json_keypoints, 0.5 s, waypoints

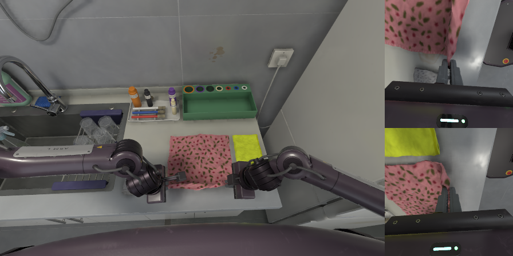R 325 -146 59, 19 27 -94, -98 5 -19, 3. L 325 85 61, 20 -13 -97, -98 -4 -20, 4. Base. Camera 125 -4 722, 56 -3 -83, -5 -100 0
{"right": {"points": [301.7, -178.1, 172.4, 336.2, -146.3, 61.4, 313.2, -145.1, 57.0]}, "left": {"points": [301.4, 101.1, 177.0, 313.6, 84.9, 58.1, 337.2, 85.7, 62.9]}, "base": [0.0, 0.0, 0.000]}

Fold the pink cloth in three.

{"right": {"points": [362.7, -176.4, 182.7, 374.5, -147.1, 66.3, 349.4, -147.3, 66.4]}, "left": {"points": [365.7, 100.4, 188.0, 353.9, 84.4, 69.0, 379.7, 84.6, 69.2]}, "base": [0.0, 0.1, 0.000]}
